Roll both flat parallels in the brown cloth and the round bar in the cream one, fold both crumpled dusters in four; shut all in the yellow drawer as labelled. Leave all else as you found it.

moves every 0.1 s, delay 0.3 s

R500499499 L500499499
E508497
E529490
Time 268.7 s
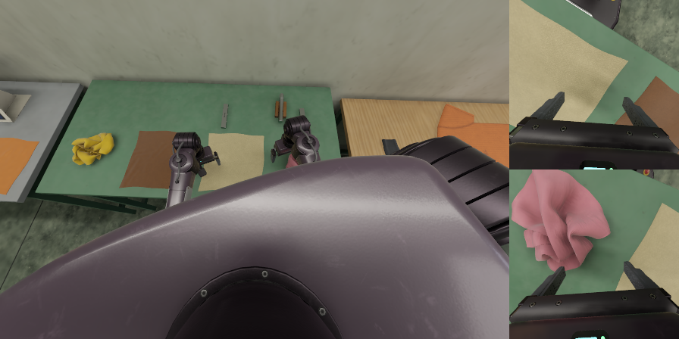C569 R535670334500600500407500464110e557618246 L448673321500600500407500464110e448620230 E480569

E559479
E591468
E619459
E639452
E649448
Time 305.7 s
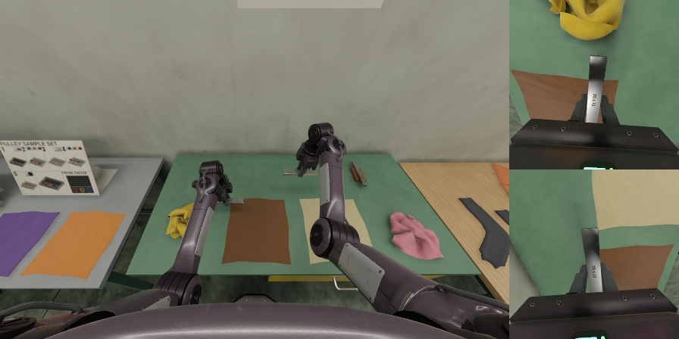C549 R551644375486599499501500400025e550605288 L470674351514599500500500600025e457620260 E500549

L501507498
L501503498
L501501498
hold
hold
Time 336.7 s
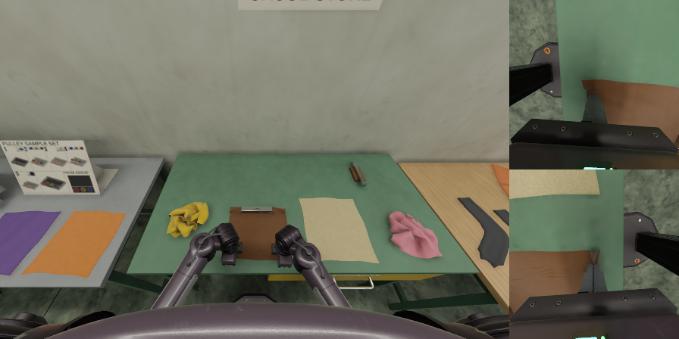C549 R528691301500600500500499400001e567623222 L479691302500600499501501600000e438624227 E500549

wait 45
L500498502
L499495502
L500494501
L500495500500500500515
L501497502
L501499503500500500530
L500500504
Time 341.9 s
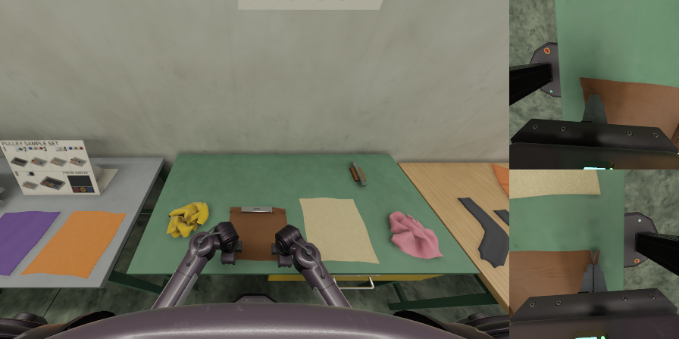C549 R529691301500600499500499400001e567623221 L479689303500600500501500600000e439624226 E500549

L499500504
hold
hold
L501502499
L501505499
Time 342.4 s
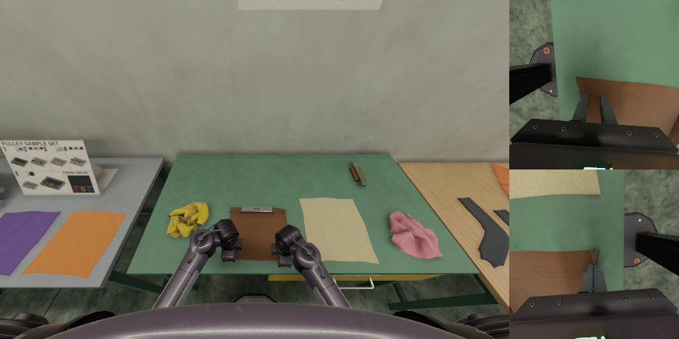C549 R528691301500600499500499400001e567623221 L479689305500600499501501600030e440624227 E500549

L500506500
L500506500
L500504499
L500503499500500500495
hold
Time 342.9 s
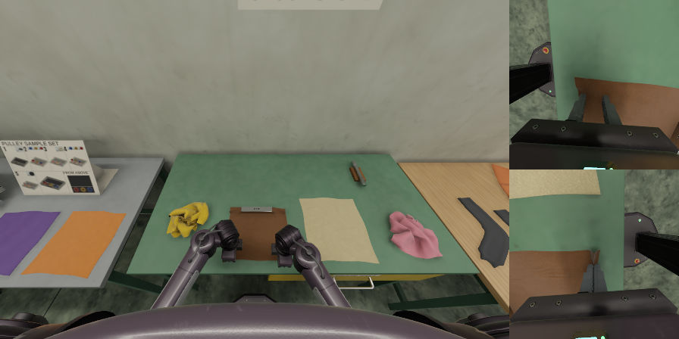C549 R529691301500600500500500400001e567623221 L479691305500600500501500600030e439624229 E500549

hold
hold
hold
hold
L500503499500500500495
hold
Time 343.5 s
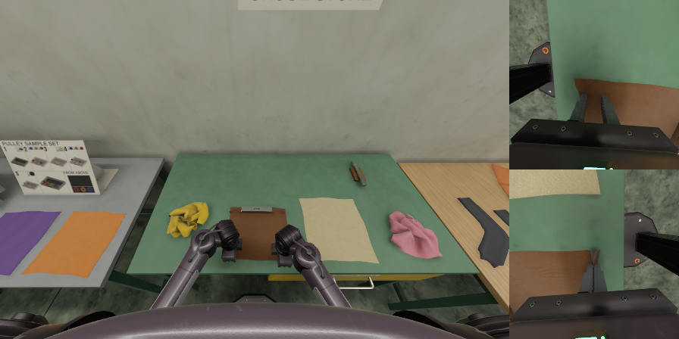C549 R528691301500600500500500400001e567623221 L479691305500600500501500600026e439624229 E500549

L500503499500500500495
hold
L500503499500500500495
hold
L500503500500500500496
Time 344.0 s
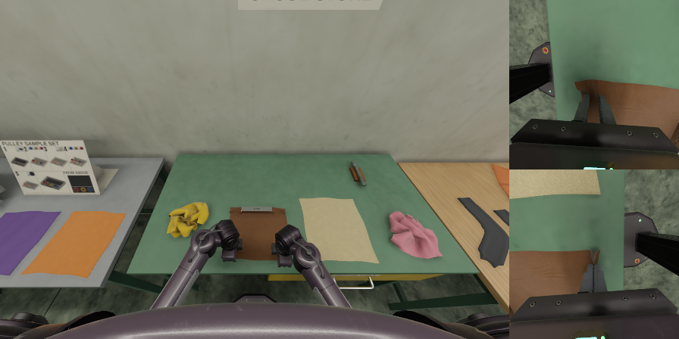C549 R528691301500600500500500400001e567623221 L479691305500600500501500600017e439624229 E500549

hold
L500503499500500500497
hold
L500503499500500500505
L500503499500500500497
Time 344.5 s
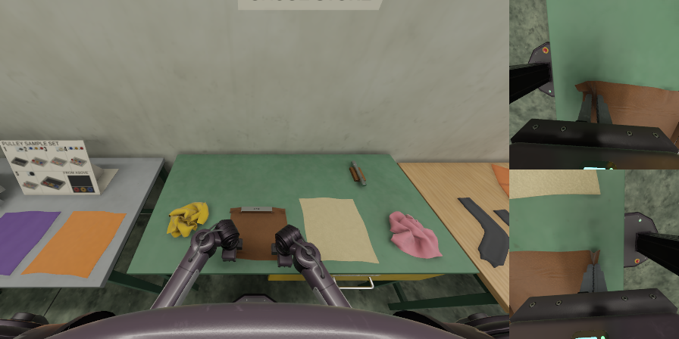C549 R528691301500600500500500400001e567623221 L479691305500600500501500600002e439625229 E500549

hold
L500503499500501500497
hold
L499503498500500500500
hold
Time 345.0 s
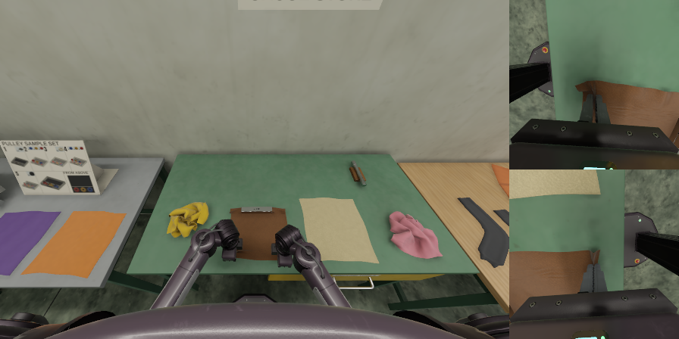C549 R528691301500600500500500400001e567623221 L479691306500600500501500600005e439625229 E500549

hold
hold
L500503499500500500504
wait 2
R501493503506500500500 L499493502505500500500
R501483507511500500500 L499483506510500500500
R500478507512500500500 L500478508511500500500
R499479508511500500500 L500478509511500499500
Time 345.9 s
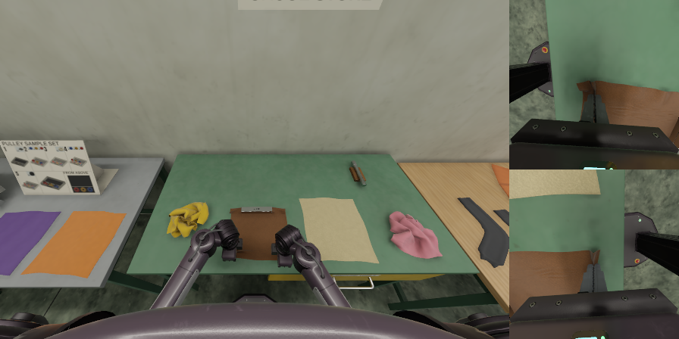C549 R529689302500600505500505400001e570622220 L479689306500600505501495600002e436624228 E500549

R499480511510500500500 L500479512511500499500
R500480515510501500500 L500480515510500500500
R500480519510500500500 L500480517509500500500
R501480522509500500500 L501481519509500500500
R501481524509500500500 L500482521509500500500
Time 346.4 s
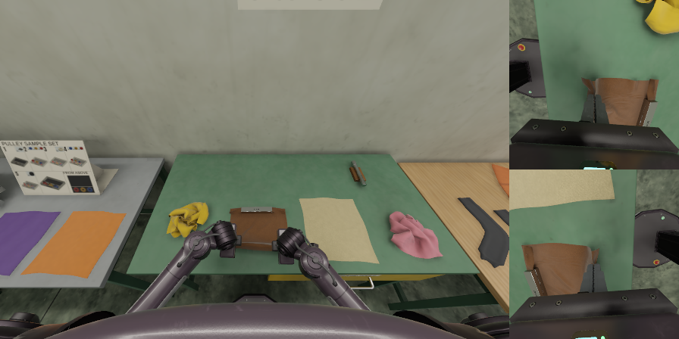C549 R528677309500597526499526403001e585619224 L479677313500597525501475597002e422621232 E500549

R500483525508500500500 L500483521509500499500
R500485526508500500500 L500485521508500499500
R499488525507500500500 L500488522507500500500
R500491525506500500500 L500491523507500500500
R501493527506500500500 L500493524506500500500
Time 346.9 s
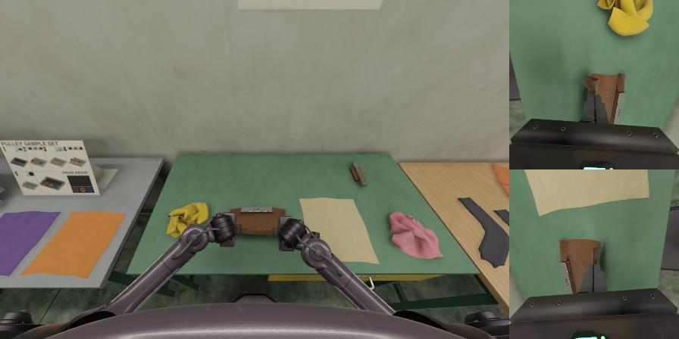C549 R528668323500591541499541409001e590618234 L479668325501592540500460592002e414618241 E500549

R501494528506500500500 L500493525506500500500
R501494528506500500500 L501494525506500500500
R500494528505500500500 L501494526505501500500
R500495528505500500500 L500495526504501500500
R500497529504500500500 L500497526504500499500
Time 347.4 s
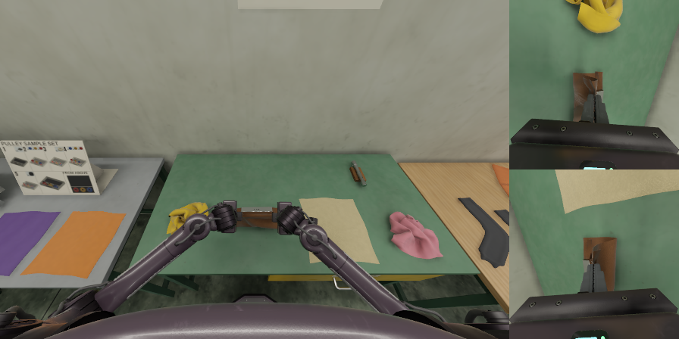C549 R529665337500587549499549413001e590618243 L479665338500587549500451587002e411615251 E500549

R501498529503500500500 L501498526503500499500
R500500528503500500500 L501500525503500500500
R500503528 L501503525
R500506529502500500500 L500506525502500500500
R501509529 L500509526502500500500
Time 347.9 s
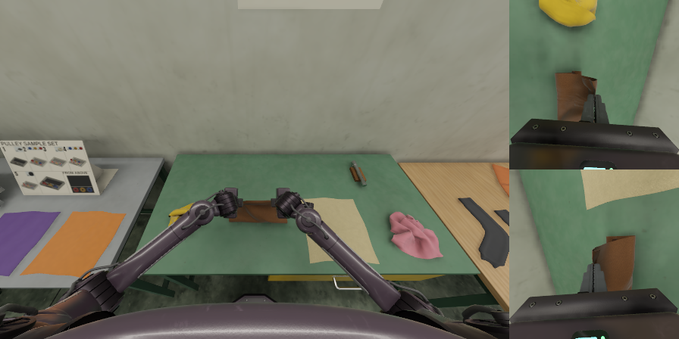C549 R529664354500584555499555416001e585619252 L479664353501584555501445584002e414614260 E500549

R500512528502499500500 L500512525
R500513527 L501513523501500500500
R501513525 L500513521
R500512522 L500512519501500500500
R500512520501500500500 L500512517
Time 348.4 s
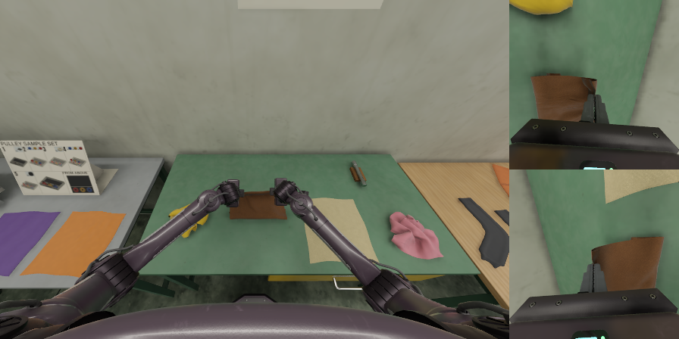C549 R529671371500582557500557418001e578618263 L479671369501582557501443582002e420612269 E500549

R500512518 L500512516
R501512517 L500513514
R500513516 L501513513
R500514515 L501513512
R500514513 L500514511
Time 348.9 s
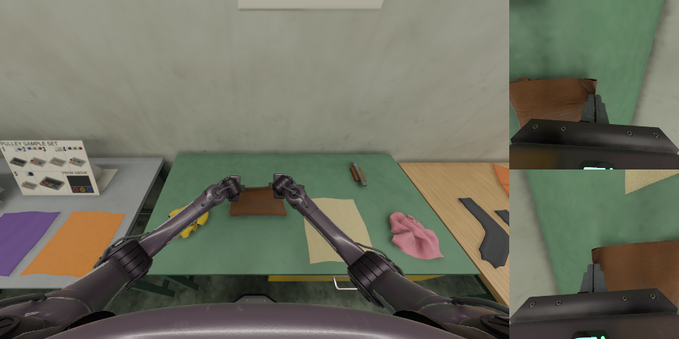C549 R529677382500582557500557418001e572615272 L479678378501582557501443582002e426611276 E500549

R501514511 L500514510
R501513509 L500513508
R500507505 L500507504
hold
L499499498
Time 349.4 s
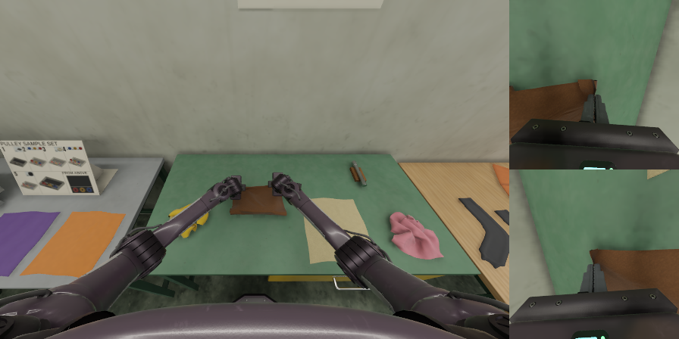C549 R529686390500582557500557418001e565612279 L479686384501582557501443582002e433609281 E500549

hold
hold
hold
hold
L499499499
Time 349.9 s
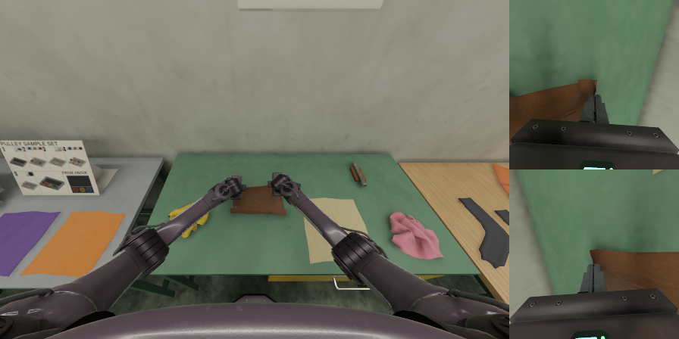C549 R529687390500582557500557418001e564611280 L479687384501582557501443582002e434609281 E500549

L499499499
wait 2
R500500501 L500500501
R500501503 L500501503
R500501502 L500501503
R501501501500500500529 L500500502501500500528
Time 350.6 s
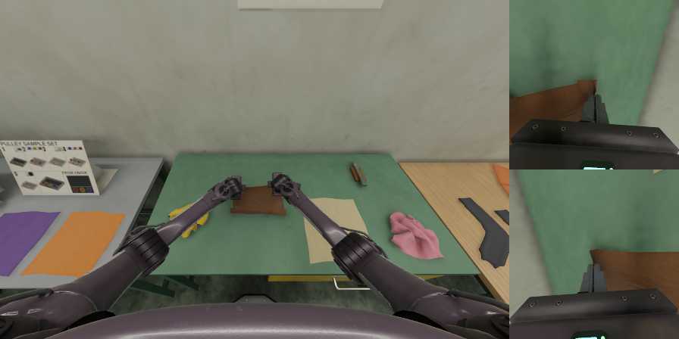C549 R528687390500582557500557418001e564611281 L479687385501582557501443582002e434609281 E500549

hold
L499499499500500500500
hold
hold
hold
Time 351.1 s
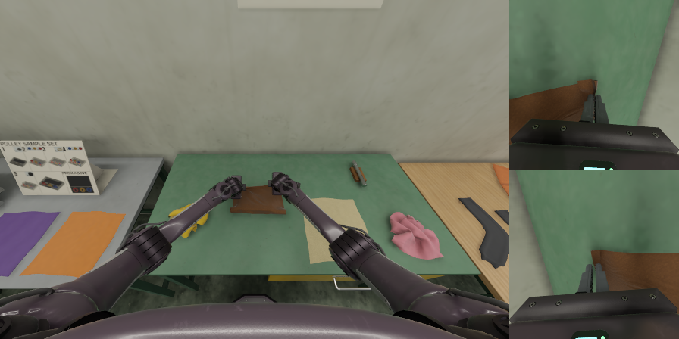C549 R529687392500582557500557418027e563610282 L479688386501582557501443582017e435608282 E500549

R500498498 L500499498
R500493498 L499494498499500500500
R499486498499500500500 L498488499
R498481497498501500500 L498482500498500500500
R497481495497501500506 L496480498497500500500
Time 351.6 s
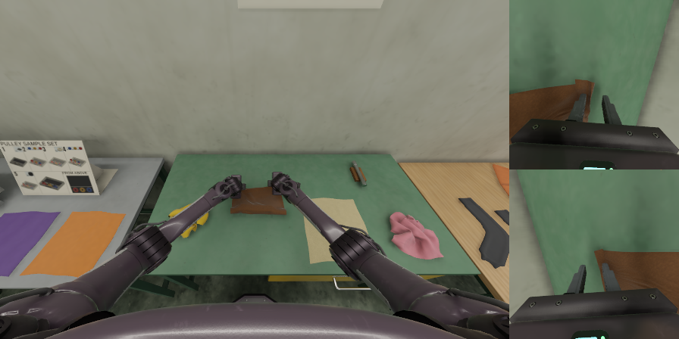C549 R528685391500582557500557418030e564611281 L479686386501582557501443582030e435608282 E500549

R494486489495500500500 L493482494496500500500
R490491483493499500513 L489488487495500500500
R485494474490499500500 L485490479495500500500
R482495467488500500515 L481491472494500500500
R479497461486500500500 L479491467493500500500
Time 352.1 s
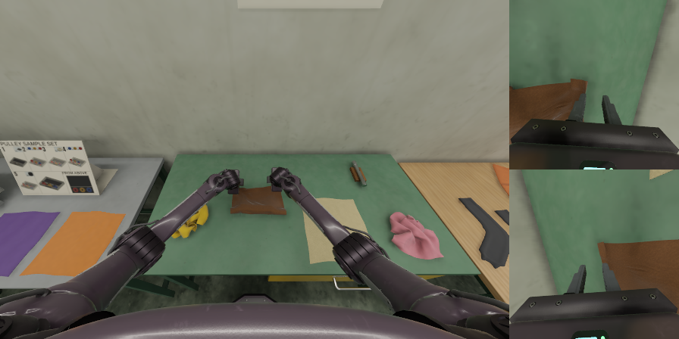C549 R526679387500586550500550414034e565612279 L476678384501586552501448586030e430608280 E500549

R479497460486500500506 L479493465493500500500
R481498463486500500500 L481495467493500500500e495510479
R484500467487500500500 L484497470493500501500
R487501473488499500500 L489499474493500501500
R490501478489500500500 L491500478494500500500
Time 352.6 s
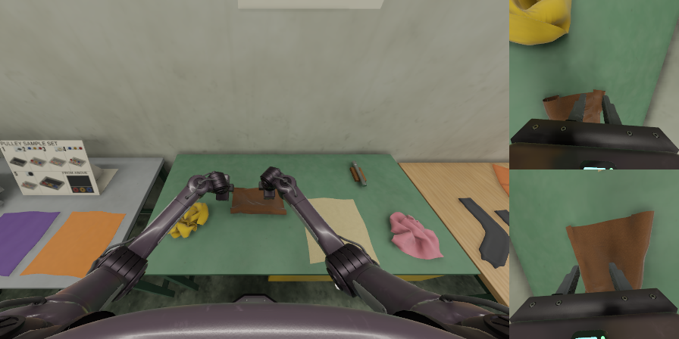C549 R515677366500597525500525403055e558616274 L464673366501592540501460592030e423614268 E500549

R492502481490500500500 L493500479494500500500
R492503482491500500500 L494500480494500500500
R493504483491500500500 L495500481495500500500
R495504486492500500500 L496499483495500500500
R498502492 L497499490
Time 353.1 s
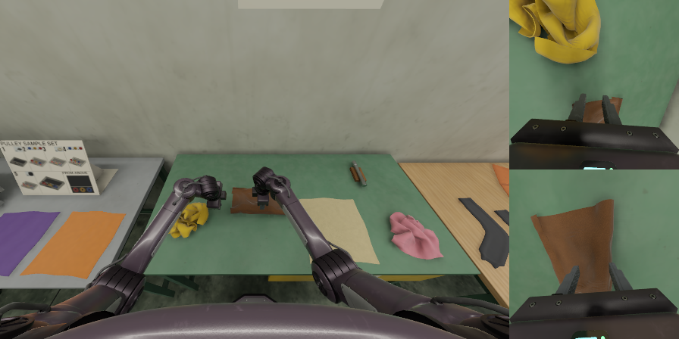C549 R509678356500600508501508400055e550616272 L460674355501595530501470595030e424618261 E500549

L500500496
hold
hold
hold
hold
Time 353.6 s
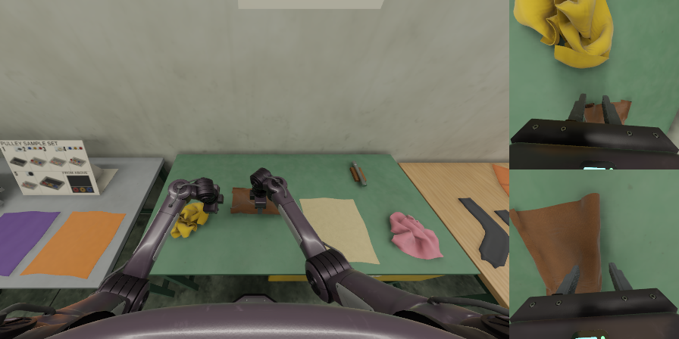C549 R508680352500600500501500400055e547616272 L458674350501597526501474597030e427619259 E500549

L502498499
R502499499
hold
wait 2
R500509499 L501499498
R500519499
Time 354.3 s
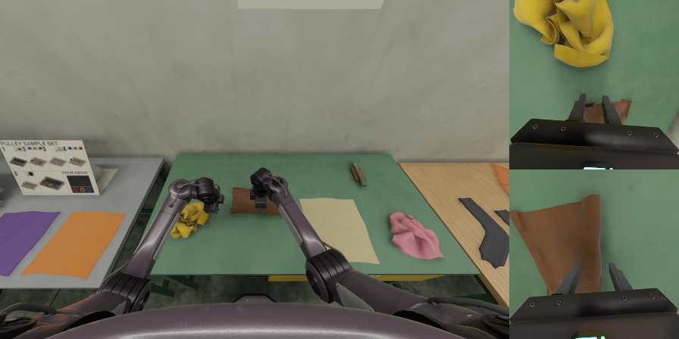C549 R508680352500600501501501400055e547616272 L459673350501597526501474597030e427619259 E500549

R501520499 L501499499
R501516500
R501511499
R501506499
R501503499
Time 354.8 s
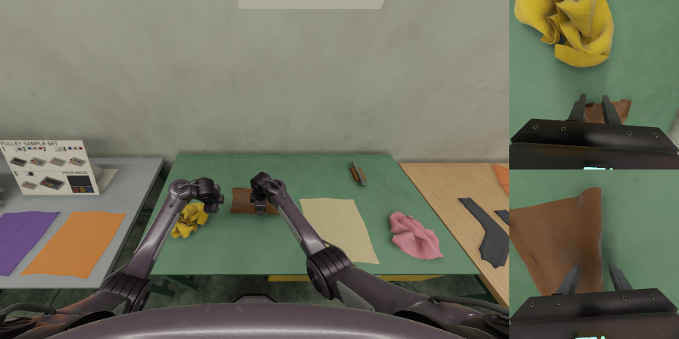C549 R508689352500600500501500400055e548615274 L459673350501597526501474597030e427619259 E500549

hold
hold
R501499499500500500493
hold
hold
R501499498500500501496
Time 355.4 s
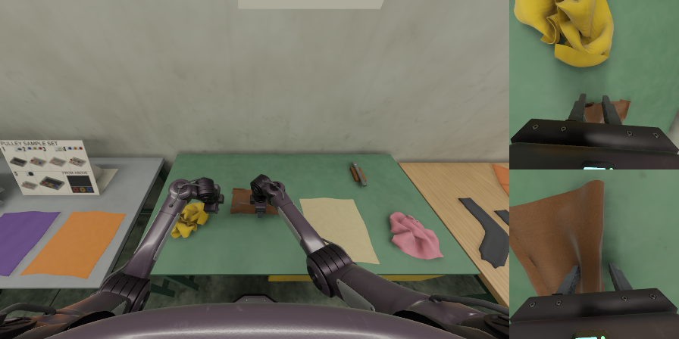C549 R508690353500600500501500400055e548615274 L459673350501597526501474597030e427619259 E500549

R501499498500500501493
hold
R501499499500500500494
hold
hold
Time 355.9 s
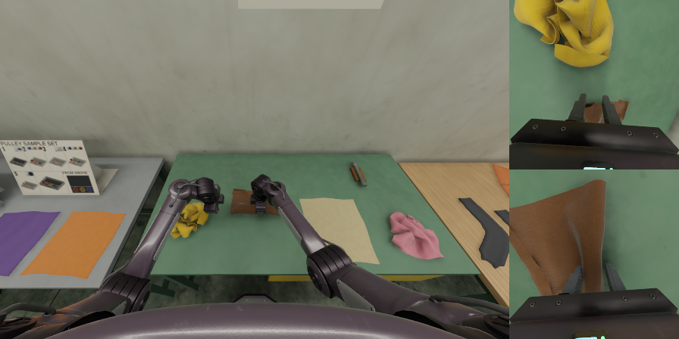C549 R508690352500600500501500400041e548615274 L459673350501597526501474597030e427619259 E500549

R500499498500500500493
hold
R501499498500500500493
hold
hold
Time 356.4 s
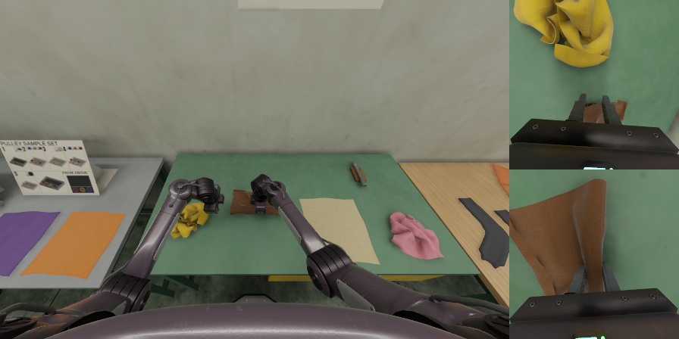C549 R508690352500600500501500400029e548615274 L459673350501597526501474597030e427619259 E500549

hold
R502493497501500500493
R503487496502500500504
R503482495503500500500
R502480494504500500500
R502477491506500500500
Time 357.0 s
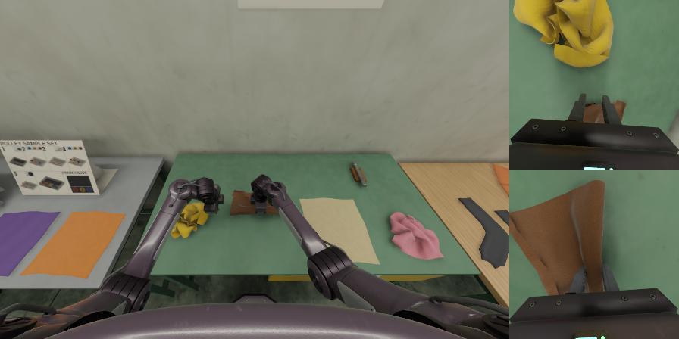C549 R509687351500600502500502400027e549616272 L459673350501597526501474597030e427619259 E500549

R503475489508500500500
R505474486510500500500
R504474483512500500500
R504473480512500501500
R503473479512500501500
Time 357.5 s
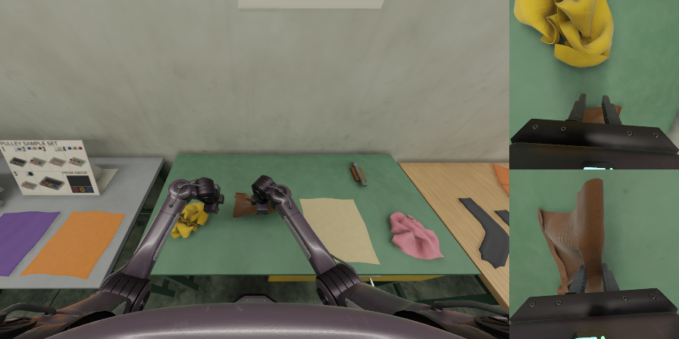C549 R510675346501599517500517401027e556621261 L459673350501597526501474597030e427619259 E500549

R502474480512500500500
R501476481511500500500
R500478482509500501500
R500480483507499500500
R500481483507500500500
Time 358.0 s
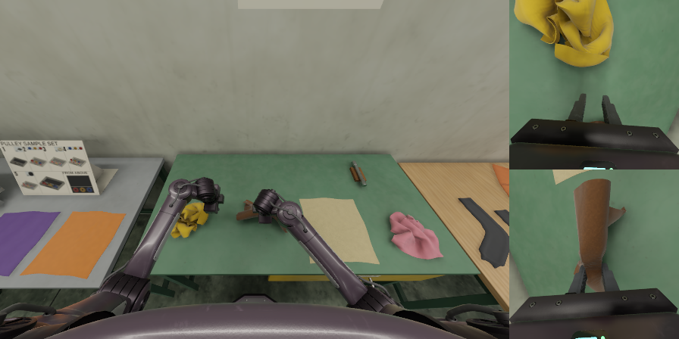C549 R511663335500592538500538408027e573622252 L459673350501597526501474597030e427619259 E500549

R500481484507500501500
R500482484506500500500
R500483483506500500500
R500484484505500500500
R501486485504500500500
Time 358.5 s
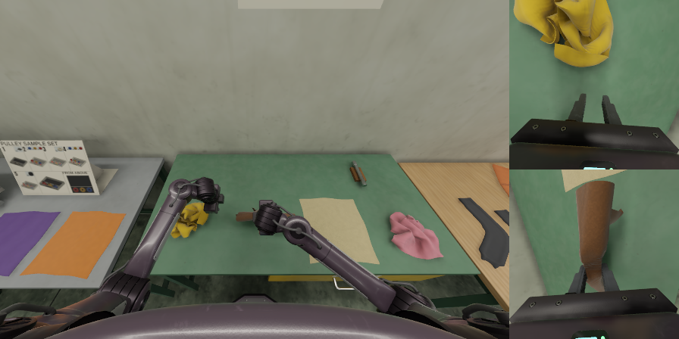C549 R511654328500588548501548412027e587618254 L459673350501597526501474597030e427619259 E500549

R500490490
hold
hold
hold
hold
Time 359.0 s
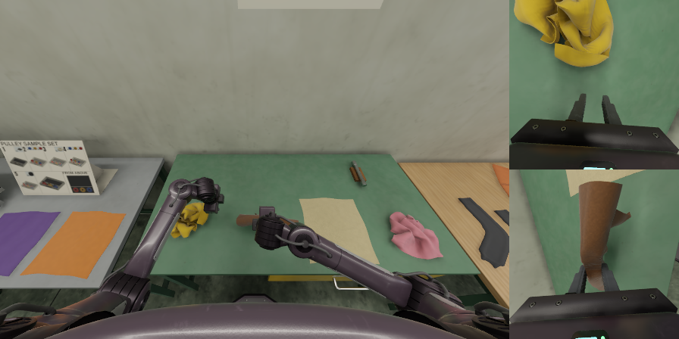C549 R511649322500585553501553415027e593614258 L459673350501597526501474597030e427619259 E500549

hold
hold
hold
hold
hold
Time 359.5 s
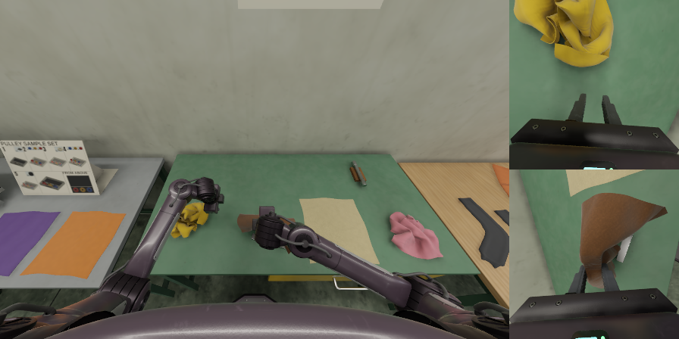C549 R511649322500585553501553415027e593614258 L459673351501597526501474597030e427619259 E500549

hold
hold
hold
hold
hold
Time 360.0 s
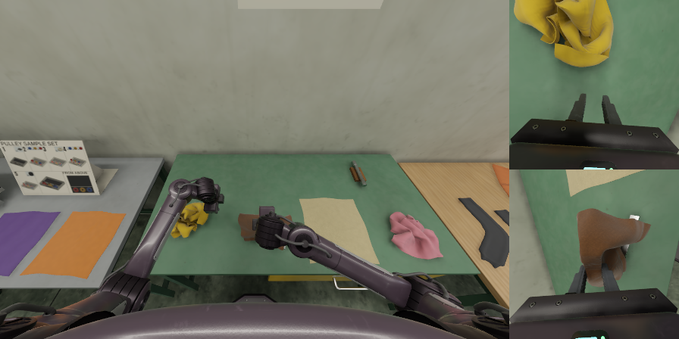C549 R511649322500585553501553415027e593614258 L459673351501597526501474597030e427619259 E500549

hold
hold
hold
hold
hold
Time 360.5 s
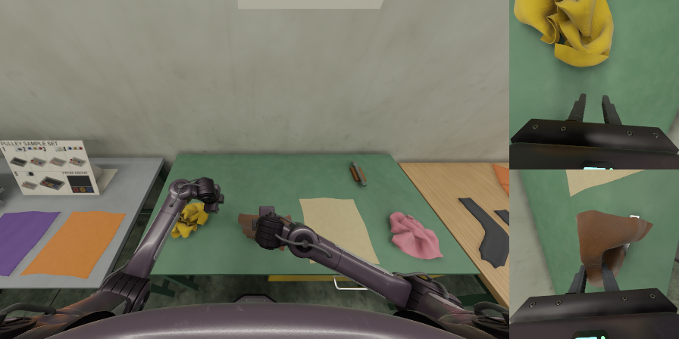C549 R511649322500585553501553415027e593614258 L459673351501597526501474597030e427619259 E500549

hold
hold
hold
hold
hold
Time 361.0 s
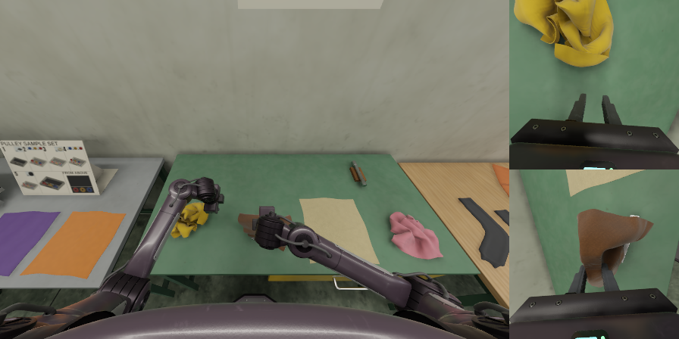C549 R511649322500585553501553415027e593614258 L459673351501597526501474597030e427619259 E500549

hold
R499507509498500501500
R499516520495500501500
R498521523494500500500
R498520523494500500500
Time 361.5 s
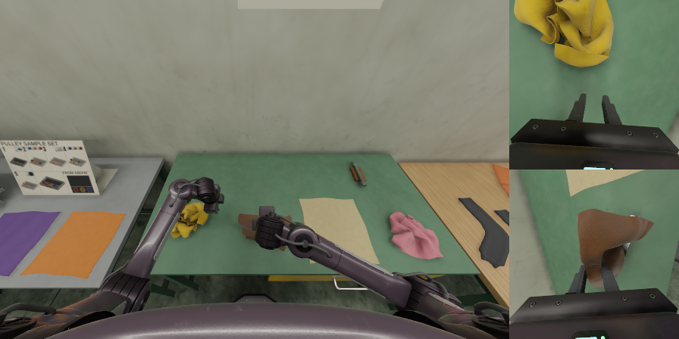C549 R511652326500586550500550414027e591615257 L459673351501597526501474597030e427619260 E500549

R499518523494500500500
R499517522494500500500
R499517521494500500500
R499516521494500500500
R499516523493500501500
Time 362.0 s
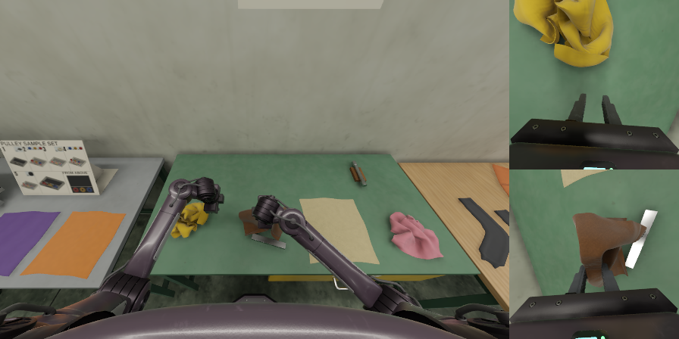C549 R510662338500592540500540408027e575621254 L459673350501597526501474597030e427619259 E500549

R499517523492500501500
R499517523492500500500
R500516524493500500500
R500515523493500500500
R500514521492500500500
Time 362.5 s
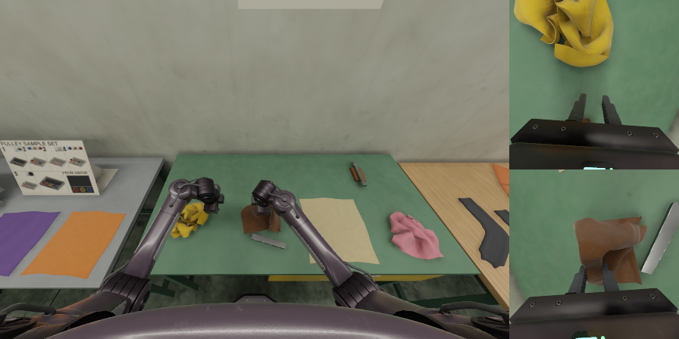C549 R509673351500597525500525403027e560621263 L459673350501597526501474597030e427619259 E500549

R500512518493500500500
R499511516494500500500
R500509514495500500500
R499507512495500500500
R500506510496501500500
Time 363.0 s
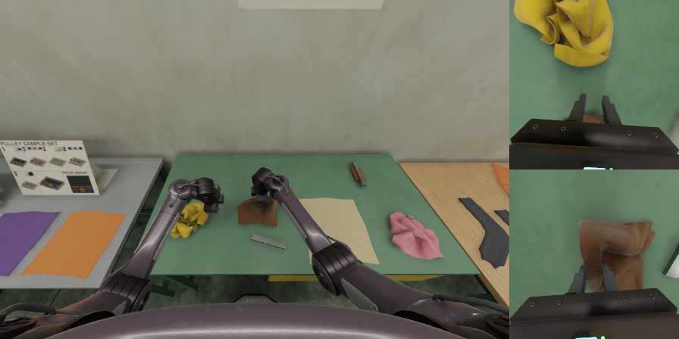C549 R509682363500600510501510400027e550613278 L459673350501597526501474597030e427619259 E500549

R500504509496501500500
R500503507496500500500
R500501505497500500500
R501500501
hold
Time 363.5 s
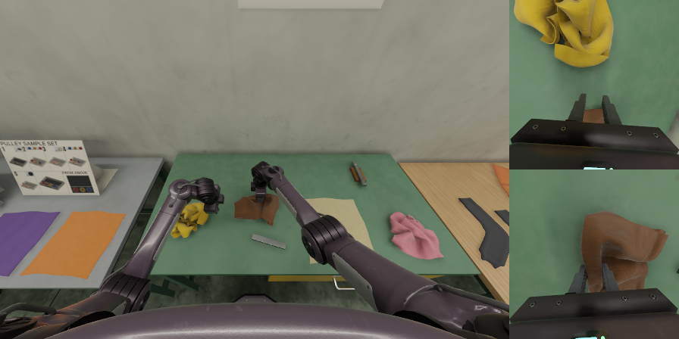C549 R508686369500600501501501400027e543600291 L459673350501597526501474597030e427619259 E500549

hold
hold
hold
hold
R502497497
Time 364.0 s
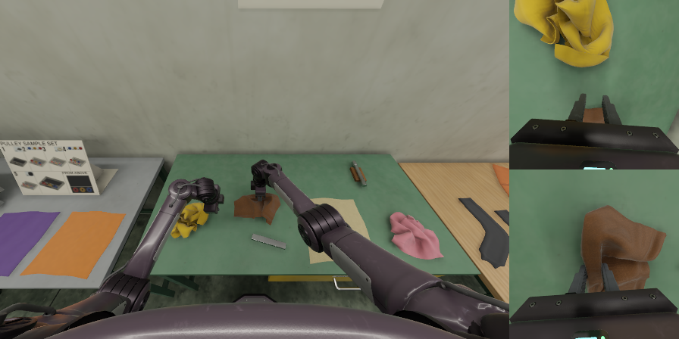C549 R508687370500600500501500400027e542598293 L459673350501597526501474597030e427619259 E500549

hold
hold
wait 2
R501501497
R501504497
R501504497
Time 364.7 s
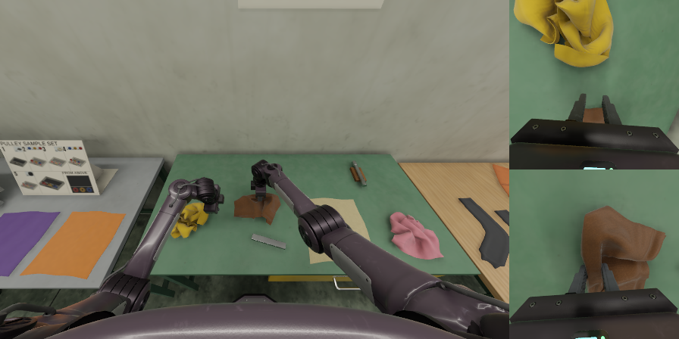C549 R508687369500600500500500400027e542598292 L459673350501597526501474597030e427619259 E500549

R501503498
R502502497
R501500497500500500523
hold
hold
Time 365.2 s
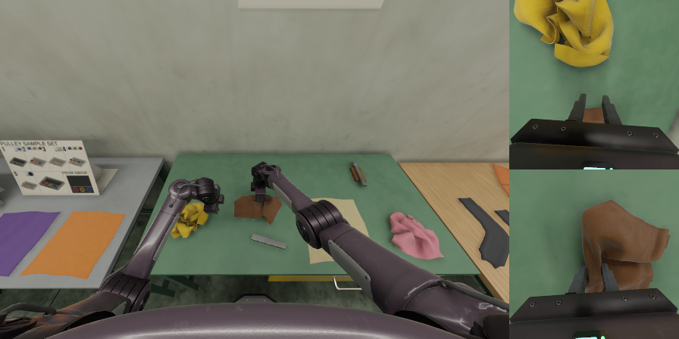C549 R508690370500600500501500400027e541595295 L459673350501597526501474597030e427619259 E500549

R502499497
hold
hold
R502496496
R503489495e508514491
